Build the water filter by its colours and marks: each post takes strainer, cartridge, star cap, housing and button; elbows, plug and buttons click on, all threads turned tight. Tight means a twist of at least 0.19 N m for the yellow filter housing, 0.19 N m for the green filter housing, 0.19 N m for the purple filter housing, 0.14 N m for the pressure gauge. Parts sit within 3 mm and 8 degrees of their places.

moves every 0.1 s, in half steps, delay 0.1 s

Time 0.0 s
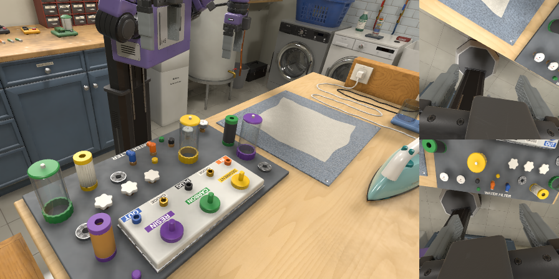C534 R476540409500600500459500409094e450478488 L525564485500600500459500409094e533505568

hold
B500500502
B500500508
B500500516
B500500525
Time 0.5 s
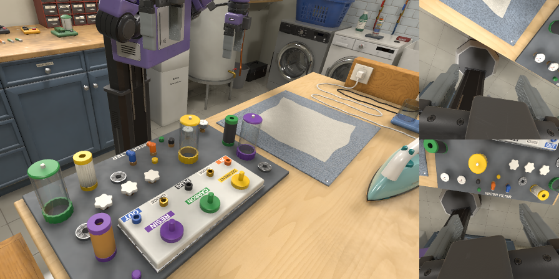C534 R478540409500600500460500408094e451478488 L525564486500600500460500408094e533505569

B500500533
R502500504 L502500504 B500500540
R502500502 B500500547
R502500502 B500500553
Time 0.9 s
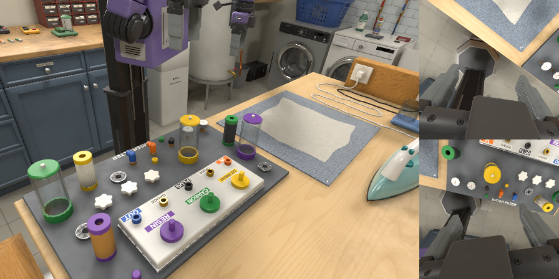C534 R492540414500600500469500405094e456478490 L531564495500600500470500405094e530505578

B500500560
B500500565
B500500570
R500498502 B500500574
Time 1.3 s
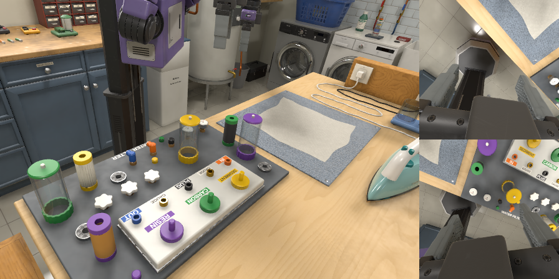C534 R515540426500600500487500401094e465478494 L539564513500600500487500401094e523505593

R500498502 B500500578
B500500581
B500500584
B500500585
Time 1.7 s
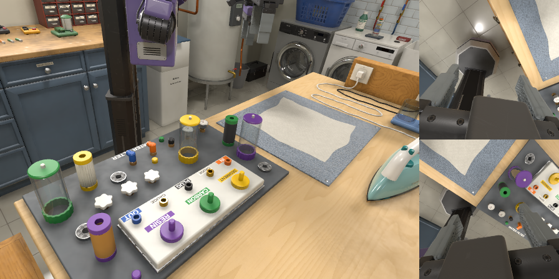C534 R541540448500600500511500401094e476478502 L543564538500600500511500401094e510505612

L498500502 B500500585
B500500585
B500500584
B500500582
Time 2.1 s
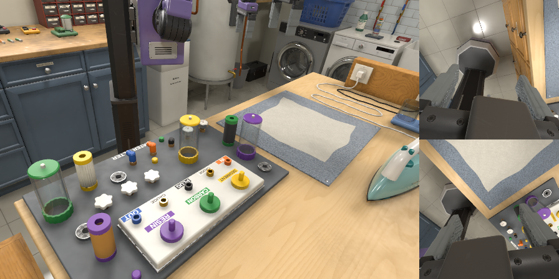C534 R562540477500600500535500406094e486478513 L541564565500600500536500407094e491505628

B500500579
B500500576
B500500572
B500500567
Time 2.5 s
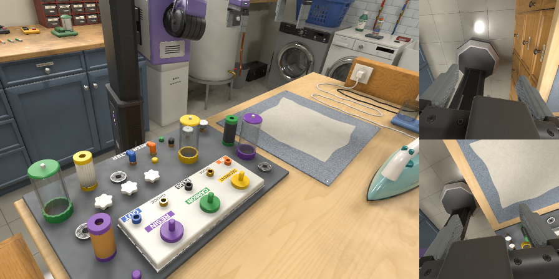C534 R574540507500600500556500417094e492478525 L534564588500600500556500417094e470505638

B500500561
B500500555
R500500498 L502498498 B500500549
B500500542
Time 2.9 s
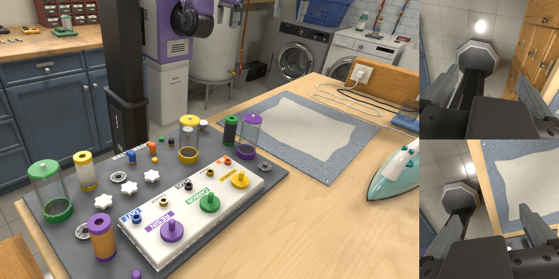C534 R578539532500600500570500428094e495478535 L525564605500600500570500428094e452505642

B500500535
R500500498 L500500498 B500500527
B500500519
R499500496 B500500511
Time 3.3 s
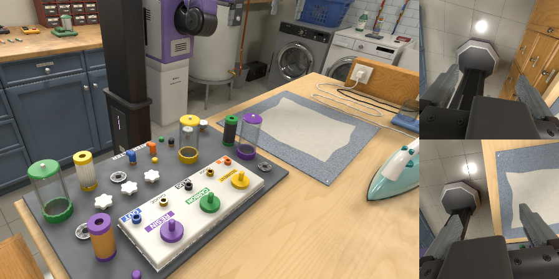C534 R579539546500600500576500435094e495478542 L519564613500600500577500436094e441505643

L502500498 B499500502
B493500490
B483500477
R499498492 B472501463
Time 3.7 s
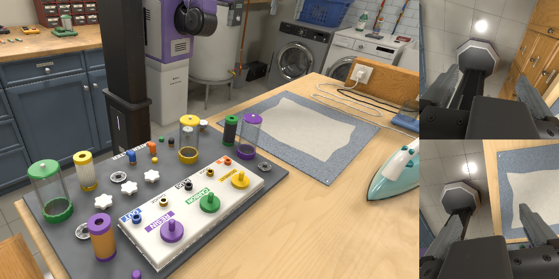C534 R578540544500600500576500435094e495478541 L518564612500600499576500435094e440505642

R494496487 L495496489 B463502451
B456502441
R495498493 L497496492 B450503435
B445504428
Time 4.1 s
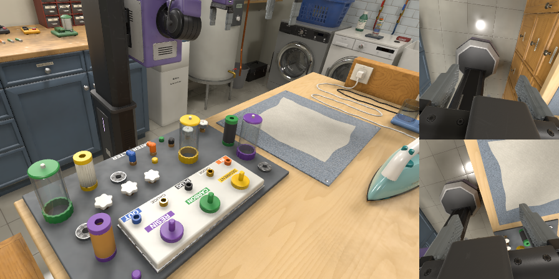C534 R565540510500600500565500424094e484478523 L516564585500600500566500425094e443505630

B442504424
R496498497 L498498498 B441504424
B442504425
B445504428
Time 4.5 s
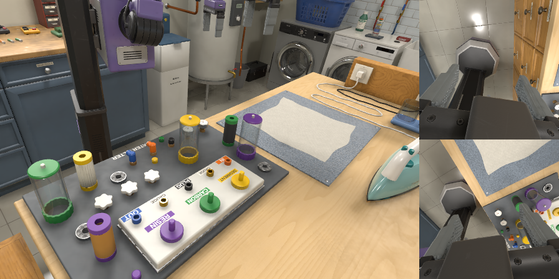C534 R536540464500600500547500412094e460478496 L505564549500600500547500412094e444505610

B449504434
R503500506 B455503442
B463502453
R505500505 L503502506 B472502465
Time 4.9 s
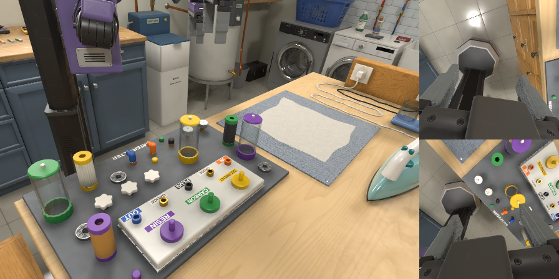C534 R503539432500600500529500404094e434478477 L490564521500600500529500404094e442505591

R507500507 B481501476
B491501489
R507502507 L505502505
L505502505
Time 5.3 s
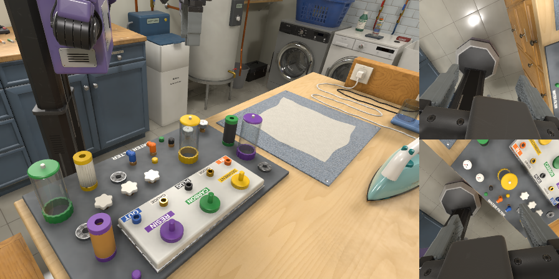C534 R492539423500600500523500403094e423478471 L483564513500600500523500403094e439505585

hold
hold
hold
hold
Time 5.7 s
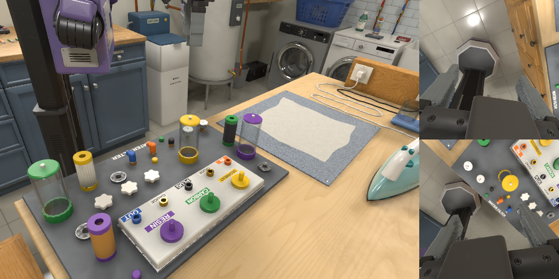C534 R493540424500600500523500403094e423478471 L484564514500600500523500403094e439505585

hold
hold
R500496502 B500500500
R498496502500498500460
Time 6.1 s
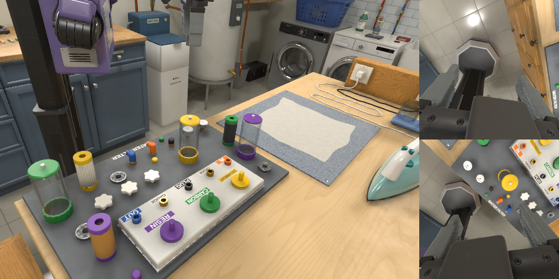C534 R493540424500600500523500403094e423478471 L484564514500600500523500403094e440505585

R499518508500488500460
R500548514500474500460
R503590522500454500500e509504507
R503620526500440500465
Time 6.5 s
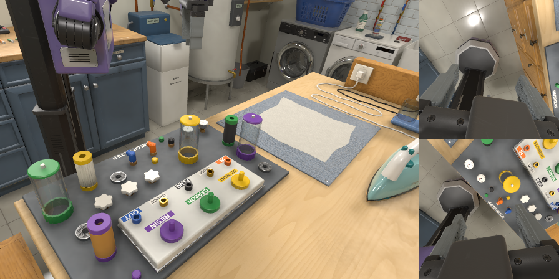C534 R492544425500600500531500405067e423478471 L484564514500600500523500403094e440505585

R502640528500430500500
R500648528500426500500
R499652526500426500500e541504477
R499652524500434500500e555510473
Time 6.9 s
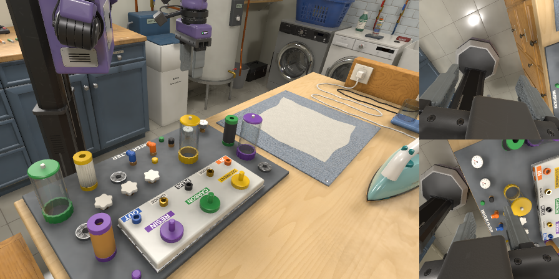C534 R493567430499600500565501424047e426478470 L484564514500600500523500403094e440505585

R498652518500454498500e569518473
R499646510
R499630504
R498608500
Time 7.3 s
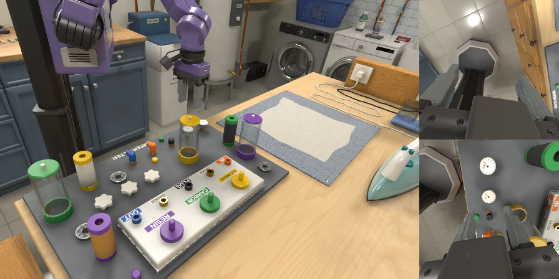C534 R493592433500600500582500443047e437481465 L484564514500600500523500403094e440505585

R498578500
R500552500
R500528500
hold
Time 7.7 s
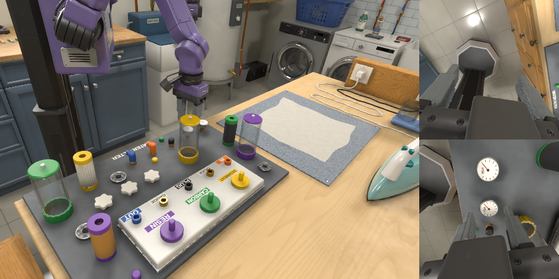C534 R493605433500600500582500443047e447485461 L484564514500600500523500403094e440505585

hold
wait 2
R500508500
R500520500
R498536500
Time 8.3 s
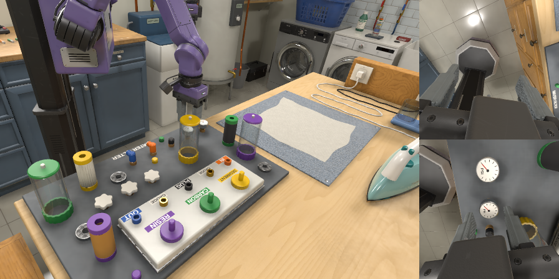C534 R493606433500600500582500443047e448485460 L484564514500600500523500403094e440505585

R498544500
R498540500
R500530500
R500518500
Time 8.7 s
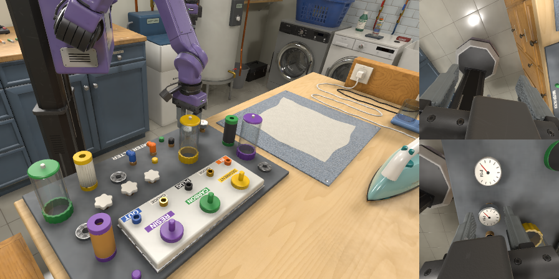C534 R493612433500600500582500443047e452488458 L484564514500600500523500403094e440505585

R500508500500500500481
hold
hold
hold
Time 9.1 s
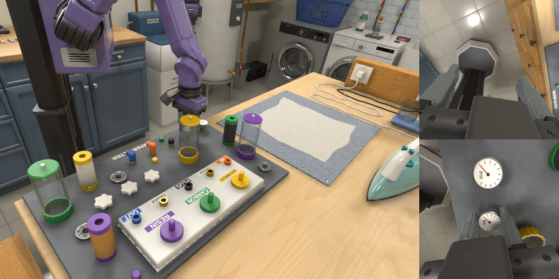C534 R493615433500600500582500443034e454489457 L484564514500600500523500403094e440505585

R500500500500500500492
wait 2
R500486500e494496515
R498470500e482488520
R498442498e461476527
R495418495e443466527
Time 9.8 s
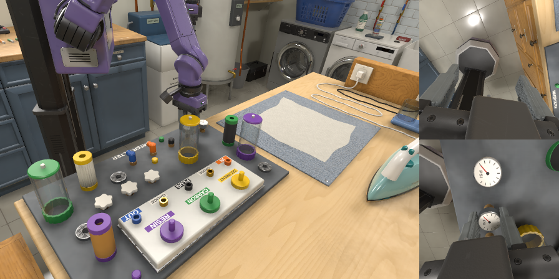C534 R493612433500600500582500443034e453488458 L484564514500600500523500403094e440505585

R486394482e424458524
R469386462e415456515
R447400436e419462494
R430428410e438474488
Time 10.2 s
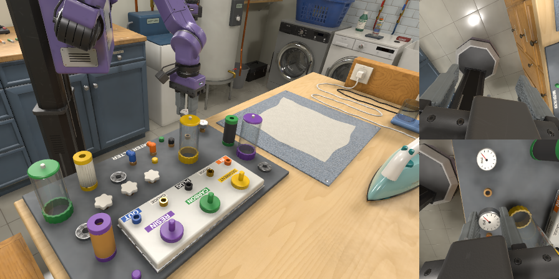C534 R490595429501600500582500443034e442482462 L484564514500600500523500403094e440505585

R418462392e475490491
R414490380e513504492
R425506370498500502500e544514480
R440512361e554518451
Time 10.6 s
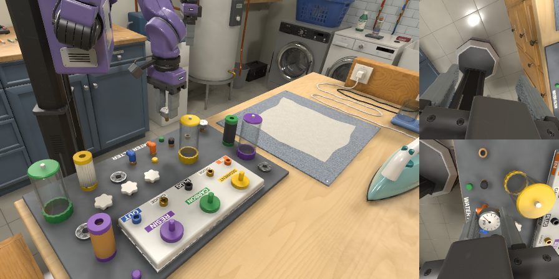C534 R477588411501600501582500443034e435479460 L484564514500600500523500403094e440505585

R465514351e554522418
R488516346e549528395
R515518347e550538387
R537518350e550550387
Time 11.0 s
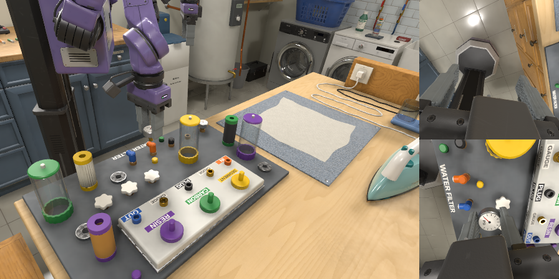C534 R472591388500600501582501443034e443482449 L484564514500600500523500403094e440505585

R554520358e549560391
R560524367e545568395
R554532384
R545538408
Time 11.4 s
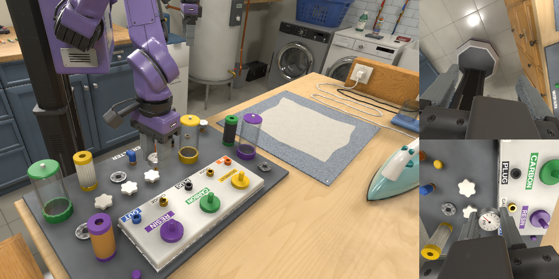C534 R480594365499600501582501443034e451491430 L484564514500600500523500403094e439505585

R528538438
R516532466
R508520485
hold
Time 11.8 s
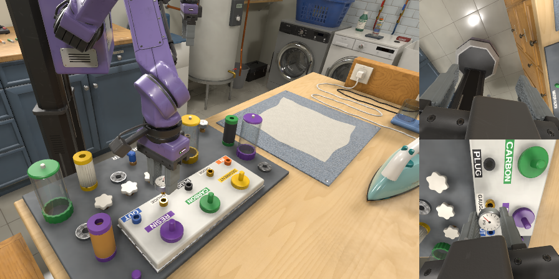C534 R485600355500600500582501443034e455499420 L484564513500600500523500403094e440505585

hold
hold
R498508500
R498516500
R498522502
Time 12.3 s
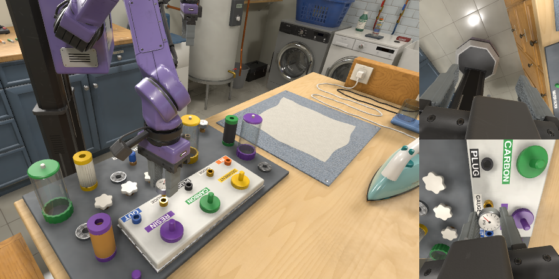C534 R485601354500600500582500443034e455501419 L484564514500600500523500403094e440505585

R498524502
R498522502
R498518500
R500510500
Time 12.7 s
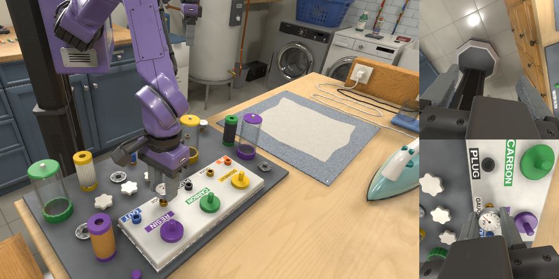C534 R485605355500600500582500443034e456502418 L484564514500600500523500403094e440505585

hold
R500502500
hold
hold
R500502500500526500500
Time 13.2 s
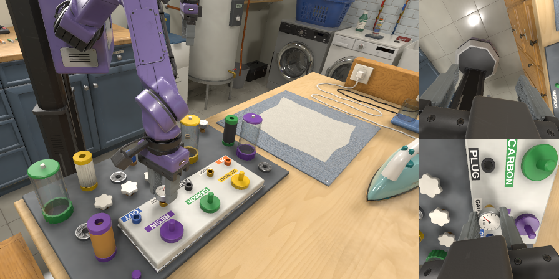C534 R485606355500600500582500443034e456503417 L484564514500600500523500403094e440505585

R500502500500554500500e518508514
R500502500500592500500
R500502500500620500500
R500502500500638500500
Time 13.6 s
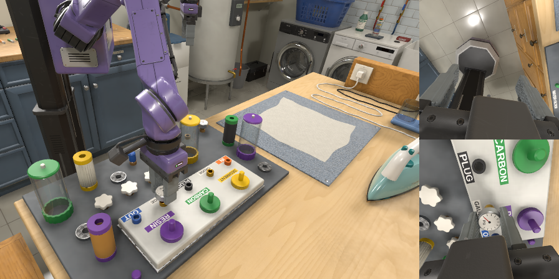C534 R485606355500600500566500425034e458504419 L484564514500600500523500403094e440505585

R500502500500646500500e534524526
R500502500500648500500
R500502500500648500500
R500502500500648500500
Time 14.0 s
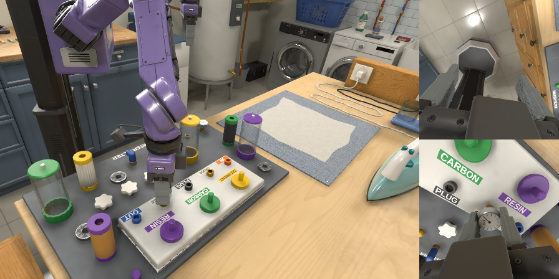C534 R485606354500600500492500400034e463507422 L484564514500600500523500403094e440505585

R498502500500648500500e525522519
R498502500500650500500
R498502500500650500500
R498502500500648500500e520522516
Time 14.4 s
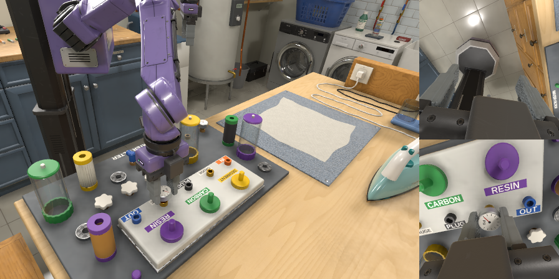C534 R485606354500600500420500439034e467510425 L484564514500600500523500403094e440505585

R500502502500648500500
R500502502500648500500
R500502502500648500500e514518512
R500502502500648500500
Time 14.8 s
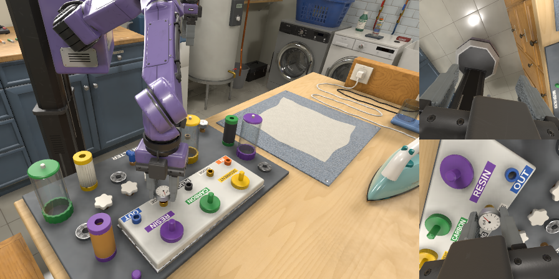C534 R485606354500600500402500519034e469513428 L484564514500600500523500403094e440505585

R500502502500648500500
R500502502500650500500e511514511
R500502502500650500500
R500502502500650500500e511516511
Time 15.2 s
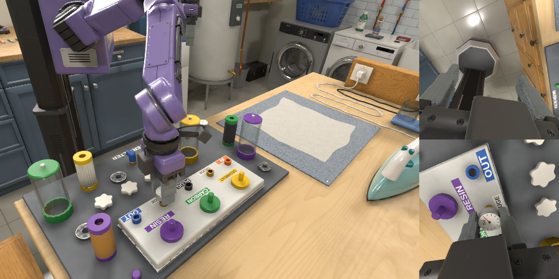C534 R485606354500600500449500586034e471515429 L484564514500600500523500403094e440505585

R502502502500644500500
R502502502500624500500
R502502502500598500500e507510505
R502502500500562500500
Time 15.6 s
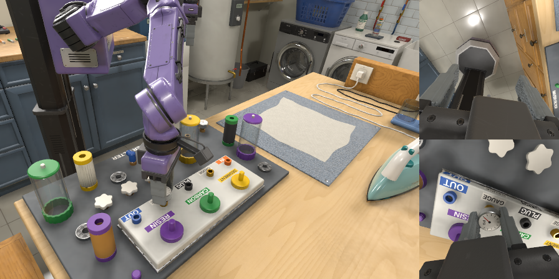C534 R485606355500600500528500596034e472517430 L484564514500600500523500403094e440505585

hold
hold
hold
hold
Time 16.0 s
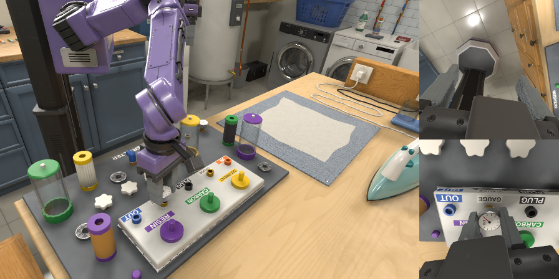C534 R485606355500600500552500585034e473518431 L484564514500600500523500403094e440505585

R502502500500500500511
hold
hold
hold
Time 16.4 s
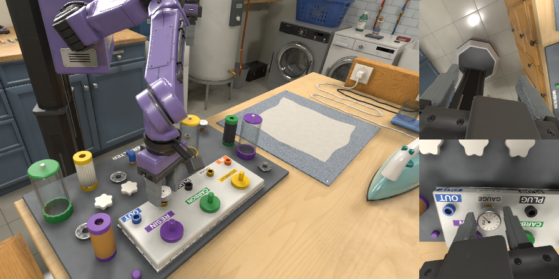C534 R485606355500600500552500585045e473518431 L484564514500600500523500403094e440505585

R498498500500496500500
R498498502500474500500
R500498500500444500500
R500498500500408500500e498494496
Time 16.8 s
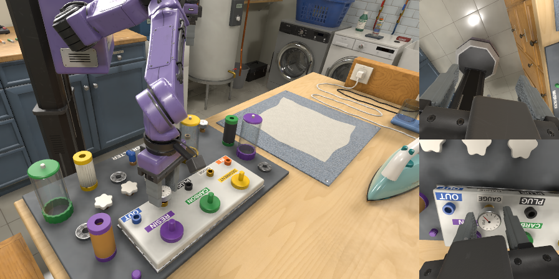C534 R485606355500600500546500589045e473518431 L484564514500600500523500403094e440505585

R500498500500378500500
R500500500500362500500
R500500502500354500500e493490493
R500500500500352500500
